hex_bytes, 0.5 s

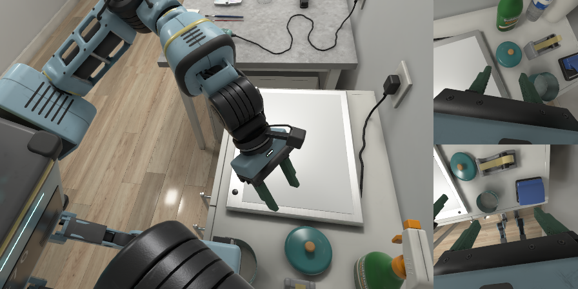R -44 375 5, 0 100 0, -17 0 -99, 110. L 68 494 206, 38 82 -43, -70 -5 -71, 58. Camera 638, -11 82 56, 99 13 0

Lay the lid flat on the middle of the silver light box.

80080080080080080000096D8C0BC77519D59D2792
